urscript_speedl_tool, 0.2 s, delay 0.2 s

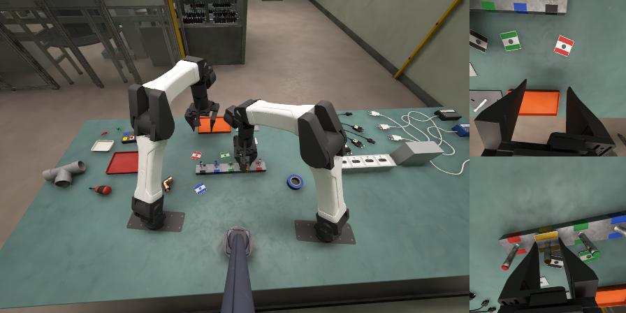R 44 598 385, 0 100 0, -100 0 -5, 39. L -140 526 517, -1 100 -4, -99 -1 12, 75. Camera 1435, 0 81 58, 100 0 0

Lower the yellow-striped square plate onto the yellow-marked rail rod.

speedl(in_tool([0.000, 0.000, 0.000, -0.01, 0.01, 0.01]), a=5) # right
rq_move(156) # right
speedl(in_tool([0.000, 0.000, 0.000, 0.00, 0.00, 0.00]), a=5) # left
rq_move(0) # left
